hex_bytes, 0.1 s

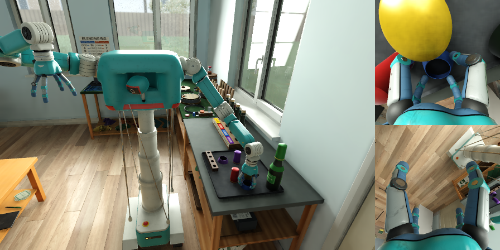R -511 245 759, 0 100 0, 99 0 15, 126, tips 0 -73 123, 72 0 123, 0 72 123, -72 0 123. L 340 764 861, -1 100 0, 95 1 31, 63, tips 0 39 123, 38 0 123, 0 -38 123, -38 0 123. Base. Camera 793, 1 44 90, 100 -2 0

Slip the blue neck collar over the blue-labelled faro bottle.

8008008008008008000008008008008008008008008008008008008008008008008008008009B08007F48007F480080080080080080C800800800800800
